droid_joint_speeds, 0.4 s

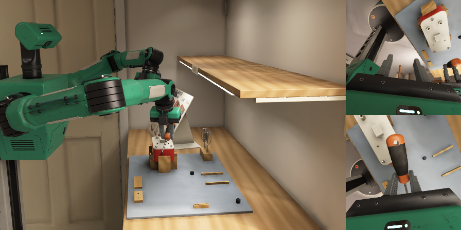R joints 107 31 -101 102 -74 67 -9, 580 -39 179, 7 31 -95, 97 -23 0, 26. L joints 120 54 -102 110 -46 88 -70, 462 203 282, -26 -33 -91, 80 -60 -1, 50. Torso joints 608. Base. Camera 594 -1499 577, 0 98 -21, 100 -1 -1

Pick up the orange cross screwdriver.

[-0.13, 0.09, 0.19, 0.48, -0.38, -0.82, 0.60, 1.00, -0.13, -0.18, 0.04, -0.24, 0.15, -0.54, 0.59, 0.54, 0.000, 0.000, 0.000, 0.000]
